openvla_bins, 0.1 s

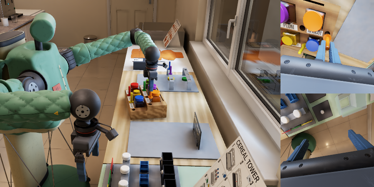R -158 218 861, -2 90 43, -17 42 -89, 110. L 62 -29 1623, -2 90 43, 16 43 -89, 11. Base. Camera 860, 2 -90 -43

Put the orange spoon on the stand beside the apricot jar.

128 128 128 128 128 128 255 127 135 132 128 128 128 1 128 128 128
